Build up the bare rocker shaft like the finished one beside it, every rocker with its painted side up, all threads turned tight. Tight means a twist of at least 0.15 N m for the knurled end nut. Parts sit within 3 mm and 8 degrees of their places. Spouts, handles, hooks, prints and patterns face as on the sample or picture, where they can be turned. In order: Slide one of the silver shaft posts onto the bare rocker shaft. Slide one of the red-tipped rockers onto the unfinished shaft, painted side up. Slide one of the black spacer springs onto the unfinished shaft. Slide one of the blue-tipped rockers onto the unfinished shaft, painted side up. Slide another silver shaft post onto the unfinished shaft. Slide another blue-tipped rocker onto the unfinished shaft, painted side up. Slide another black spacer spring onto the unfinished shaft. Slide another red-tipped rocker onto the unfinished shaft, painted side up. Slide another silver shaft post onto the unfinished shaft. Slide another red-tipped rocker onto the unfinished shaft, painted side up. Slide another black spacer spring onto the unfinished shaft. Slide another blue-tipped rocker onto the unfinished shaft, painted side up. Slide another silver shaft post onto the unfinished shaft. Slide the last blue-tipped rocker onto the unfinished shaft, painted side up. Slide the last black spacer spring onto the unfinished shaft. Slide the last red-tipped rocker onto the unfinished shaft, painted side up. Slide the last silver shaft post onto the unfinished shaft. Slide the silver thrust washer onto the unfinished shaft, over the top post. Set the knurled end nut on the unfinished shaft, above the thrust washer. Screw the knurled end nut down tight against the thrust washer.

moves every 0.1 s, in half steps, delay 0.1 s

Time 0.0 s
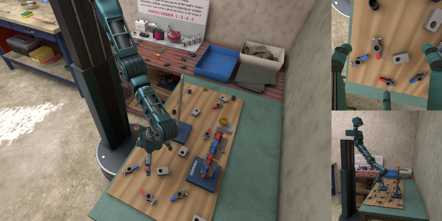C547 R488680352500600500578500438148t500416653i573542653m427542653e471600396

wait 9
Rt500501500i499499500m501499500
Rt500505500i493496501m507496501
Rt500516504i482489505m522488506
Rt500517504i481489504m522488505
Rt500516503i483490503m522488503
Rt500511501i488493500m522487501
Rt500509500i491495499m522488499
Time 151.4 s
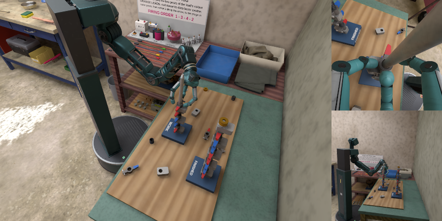C547 R518653405464572440421511560040t500471645i530517652m519489599e487664471

R479466565500482500500
R458488568503486501500
R439514556503492501500
R423542530501496502500
R420562505502498504500
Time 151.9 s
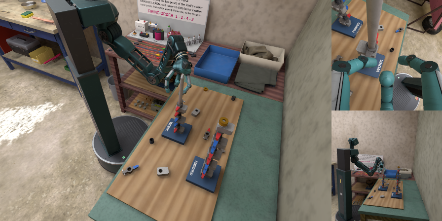C547 R510648419472572436414511550041t500469647i530517652m519489599e486669476

R425574484504500503500
R432580472503500501500
R443582459
R455584451503500501500
R466584446
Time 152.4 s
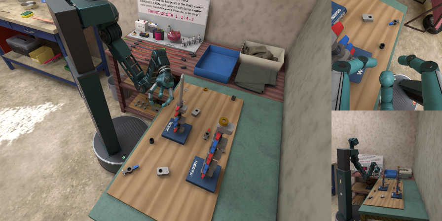C547 R491668415472572437413510549041t500469647i530517652m519489599e466686477

R474584439501500502500
R484580438501500502500
R491572442
R498552456500500500500
R502532472
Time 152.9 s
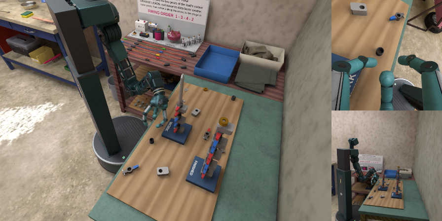C547 R485690399471573439414507550041t500469647i530517652m519489599e451693478

R502514486500500500500
hold
hold
hold
R501504493t500501498
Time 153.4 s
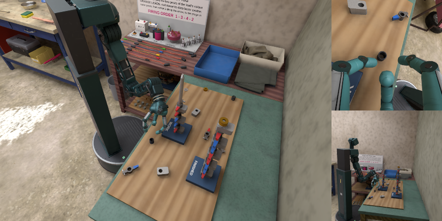C547 R485694396471574439414507550041t500469647i530517652m519489599e450693477

R501512484
R501524475t500501498
R500534469t500502499
R501536475
R500532487
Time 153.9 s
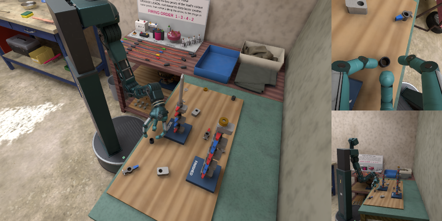C547 R485700390471574439414507550040t500471644i530517652m519489599e449693476

R498528496
R498520501
R498510501
hold
hold
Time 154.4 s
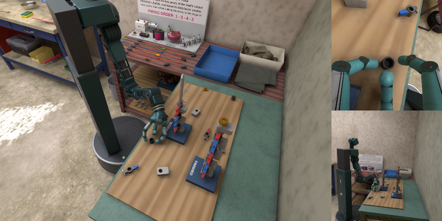C547 R485705389471573439414507550039t500472644i530517652m519489599e447694477

hold
Rt500509499i496498501
hold
Rt500507499i496498501
Rt500502500i496498501
Ri495497500
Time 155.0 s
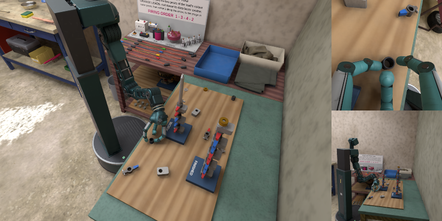C547 R485705389471574439414507550031t500480643i527515653m519489599e447694477

Ri495497500
Ri494497499
Ri494497499
Ri494497499
Ri494497499
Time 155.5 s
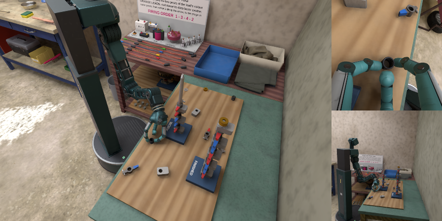C547 R485705389471573439414507550026t500480644i520512653m519489599e447694477

Rt500501499i494497499
Rt500501498i494496498
R500498500
R500488500t500502498
R500470500t500504497
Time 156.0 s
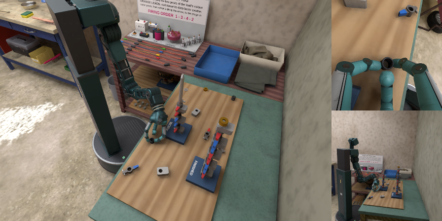C547 R485705389471574439414507550025t500479643i517510653m519489599e447694477

R498442496
R496420493500502500500
R496404488
R498396487
R500392487
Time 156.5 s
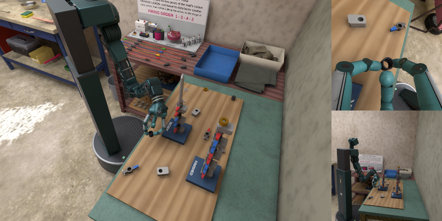C547 R484686387471573439414508550025t500479642i517510653m519489599e453689471

R503392487
R507394487
R511396486500502500500
R515396486
R519394488500502500500
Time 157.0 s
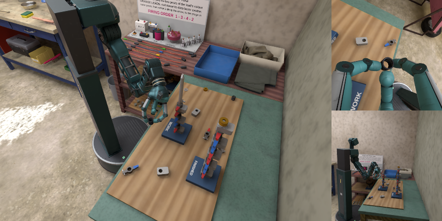C547 R486657384470574439414507551025t500479642i517510653m519489599e464674456

R520396490
R523396493500502500500
R529396499
R535398507500502500500
R542404517
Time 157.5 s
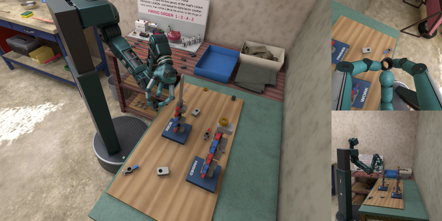C547 R492629382469574440415507552025t500479642i517510653m519489599e476651445

R546410528
R551420544
R557436559499498498500
R559454573
R558470583500496500500
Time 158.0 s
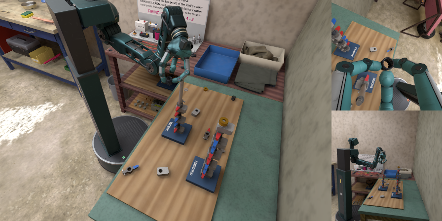C547 R506608393470574440415508552025t500479642i517510653m519489599e489629449

R553488583
R546498578500496500500
R534504559
R521504537
R508504516
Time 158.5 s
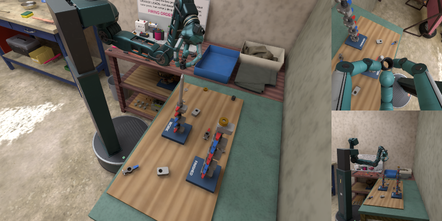C547 R518605412471574439414508550025t500479642i517510653m519489599e500626465

hold
hold
hold
R499500489
R497500477499500503500
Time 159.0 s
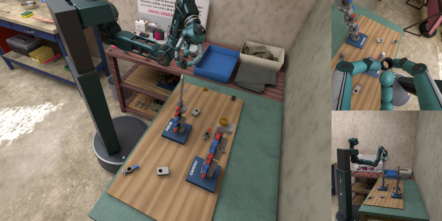C547 R519606413471574439414508550025t500479642i517510653m519489599e501627466

R494504467497500504500
R494508467497500504500
R498518479497498504500
R500524491
R499530498
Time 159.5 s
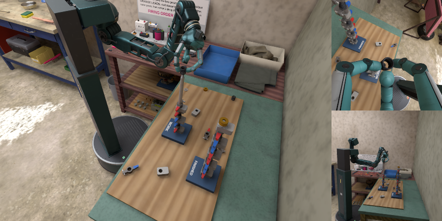C547 R518609406469572438413506549025t500479642i517510653m519489599e499628463

R500532500
R500540500
R500550500
R500570500
R501588502
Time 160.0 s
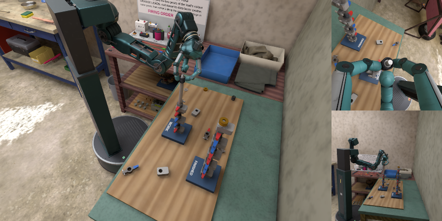C547 R518620405470572437413506549025t500479642i517510653m519489599e497638463

R500598500
R500598500
R500582500
R499564503
R499542503
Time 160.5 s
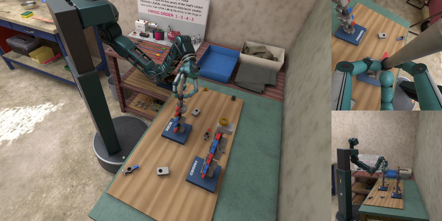C547 R518644405469572437413506549025t500480642i517510653m519489599e490658467

R500526500
R500512500
hold
hold
Rt500494501i504502499
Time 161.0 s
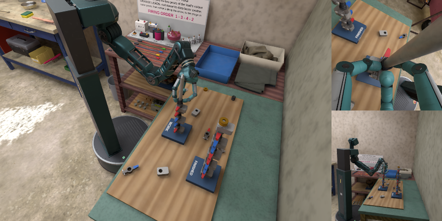C547 R518649406469572437413506549025t500480642i517510653m519489599e487663469

Rt500491502
hold
Rt500494501i504502499
Rt500499501i505503500
Ri505503500
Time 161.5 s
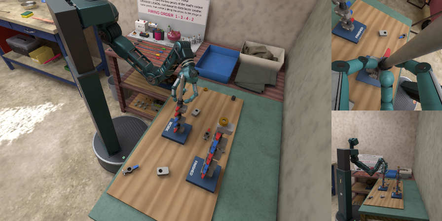C547 R518649406469572437413506549034t500470644i522512652m519489599e487663469

Ri506504500
Rt500501500i506503500
hold
hold
R500496513
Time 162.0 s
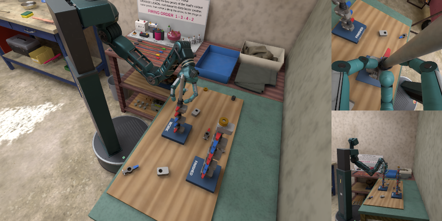C547 R518649406469572437413506549039t500471645i529517652m519489599e487663469

R503494532502498499500
R516502559503490496500
R533512578504484494500
R547528584505480493500
R554540580505478493500
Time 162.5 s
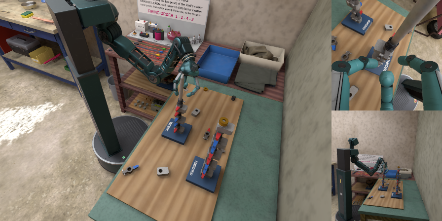C547 R523650419477574437409508542040t500471645i530517652m519489599e489665475

R559552573508476494500
R563556567508474494500
R563560562508472494500
R562562560507472492500
R564564560508470494500
